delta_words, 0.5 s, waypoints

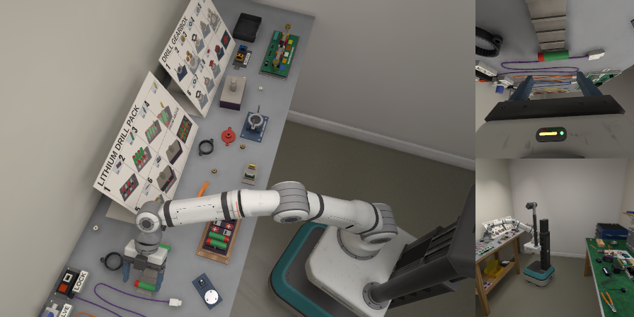R -226 1113 193, -16 76 -62, 97 0 -26, 88. Camera 1187, 4 88 48, 100 -5 0

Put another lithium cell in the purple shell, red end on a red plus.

R right 4 down 55 away 14 tipaway 4 tipright 1 close 1
